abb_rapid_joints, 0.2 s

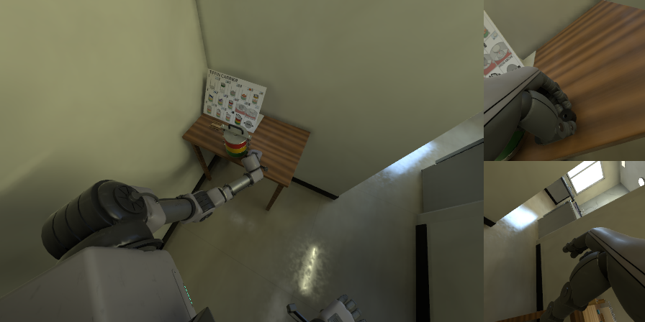R joints -29 12 132 159 54 -170, 362 -267 156, 25 -40 -88, 96 2 27, 96, tips 15 -12 123, 26 105 124, 5 106 125, -16 106 122, -40 102 103. L joints 15 7 60 -23 -44 50, 549 403 17, 4 3 -100, -79 -60 -5, 19, tips 15 -30 124, 22 -63 125, 5 -64 125, -11 -40 65, -27 -38 59. Torso joints 587. Base. Head 55 60. Camera 198 55 883, 28 41 -87, 82 -57 0
T_ROB_R: MoveAbsJ [-28.6,12.5,131.8,159.4,53.5,-170.1], vmax, fine, tool0;
T_ROB_R: g_MoveTo 96.0;
T_ROB_R: Set_thumb [15.0,-12.1,123.1];
T_ROB_R: Set_index [25.9,105.4,124.4];
T_ROB_R: Set_middle [5.0,106.3,125.3];
T_ROB_R: Set_ring [-16.1,106.2,121.7];
T_ROB_R: Set_little [-39.7,102.0,103.2];
T_ROB_L: MoveAbsJ [14.6,7.4,59.6,-23.3,-43.7,50.1], vmax, fine, tool0;
T_ROB_L: g_MoveTo 18.7;
T_ROB_L: Set_thumb [15.2,-29.6,124.0];
T_ROB_L: Set_index [21.9,-63.0,124.9];
T_ROB_L: Set_middle [5.0,-63.6,125.2];
T_ROB_L: Set_ring [-11.3,-40.1,65.1];
T_ROB_L: Set_little [-27.1,-37.9,58.6];
Set_torso [586.7];
Set_base [0.0,0.0,0.0];
Set_head [55.4,60.1];

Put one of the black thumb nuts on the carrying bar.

T_ROB_R: Set_thumb [15.0,-12.0,123.1];
T_ROB_L: MoveAbsJ [14.6,7.4,59.8,-23.3,-43.8,50.0], vmax, fine, tool0;
T_ROB_L: g_MoveTo 3.7;
T_ROB_L: Set_thumb [15.9,-37.0,122.5];
T_ROB_L: Set_index [21.8,-61.1,124.5];
T_ROB_L: Set_middle [5.0,-59.8,124.1];
T_ROB_L: Set_ring [-11.3,-40.1,62.1];
T_ROB_L: Set_little [-27.1,-37.8,56.2];
Set_base [0.1,0.0,0.0];
